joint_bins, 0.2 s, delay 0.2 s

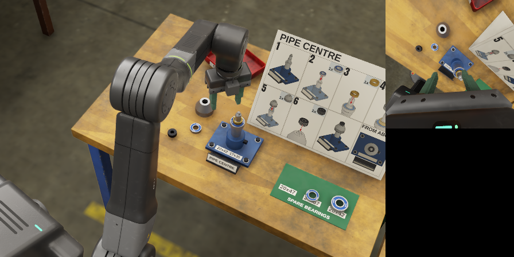R joints -5 31 76 0 73 -37, 572 -22 181, 0 0 -100, 67 -74 0, 59. Torso joints 425. Base. Camera -270 -323 1266, 54 25 -81, 44 -90 1

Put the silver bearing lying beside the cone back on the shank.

118 136 135 128 112 138 137 128 128 128 128
